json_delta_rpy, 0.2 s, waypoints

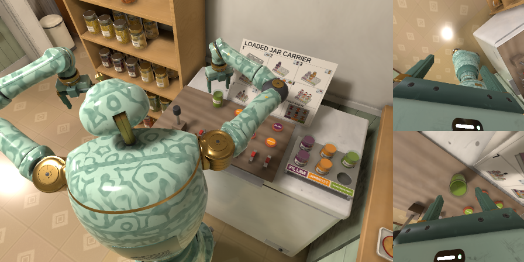R 524 -339 131, -1 0 -100, 13 -99 0, 76. L 420 219 248, 0 0 -100, 0 -100 0, 110. Base. Camera -327 -144 968, 60 -5 -80, -15 -99 -4

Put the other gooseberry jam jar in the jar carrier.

{"right": {"position": {"x": 2.6, "y": 1.5, "z": -1.6}, "rotation": {"roll": 0.1, "pitch": -0.4, "yaw": 0.1}}, "left": {"position": {"x": -0.2, "y": -0.3, "z": 0.1}}}
